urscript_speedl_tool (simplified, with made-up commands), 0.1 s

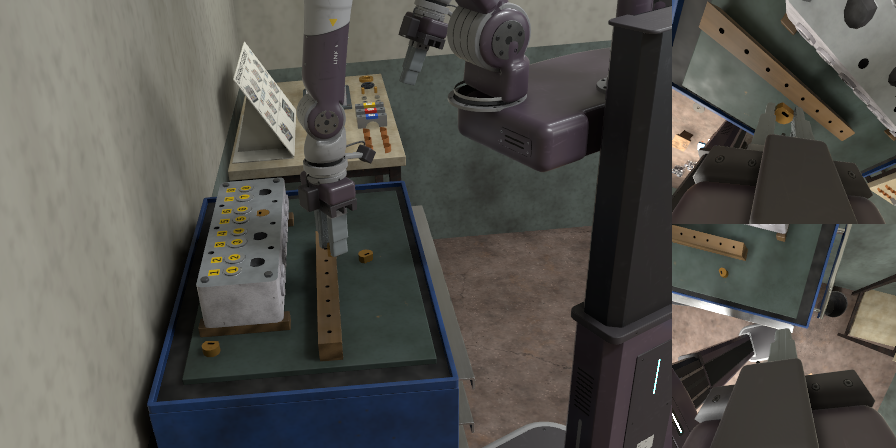R 111 463 1429, -36 92 -18, -45 0 89, 0. L -52 611 1041, 0 100 -2, -52 2 85, 26. Base. Camera 736, -4 48 87, 100 8 0

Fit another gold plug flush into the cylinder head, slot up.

right: speedl(in_tool([-0.003, 0.002, -0.002, 0.00, 0.00, 0.00]), a=5)
right: rq_move(255)
left: speedl(in_tool([0.114, 0.179, -0.063, -0.04, -0.02, -0.04]), a=5)
left: rq_move(255)
set_base([0.000, 0.000, 0.00])
